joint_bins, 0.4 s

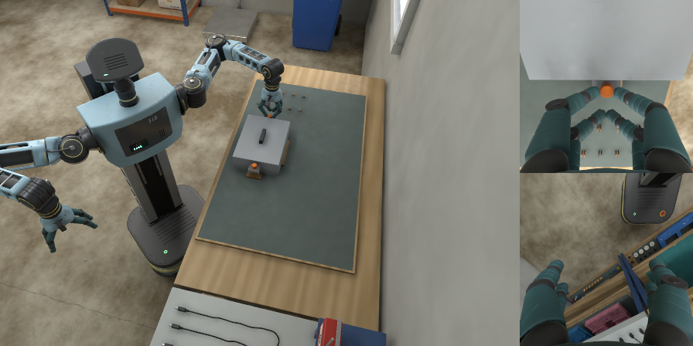R joints 48 112 -28 132 -65 96 119, 296 -369 144, 0 0 -100, 0 100 0, 112, tips 19 -66 131, 19 66 131, -19 66 131, -19 -66 131. L joints 84 131 -75 125 -81 96 -147, 211 515 85, 0 0 -100, -79 -61 0, 17, tips 18 17 131, 19 -16 132, -19 -8 131, -19 7 130. Torso joints 605. Base. Camera 1062 -236 1135, -47 38 -80, 62 78 1

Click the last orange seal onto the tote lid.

128 128 129 128 128 129 128 255 128 128 128 128 128 128 128 128 128 128 128 128 115 125 174 109 151 157 121 118 128 144 129 128 113 128 128 106 129 128 150 129 127 128 128 128
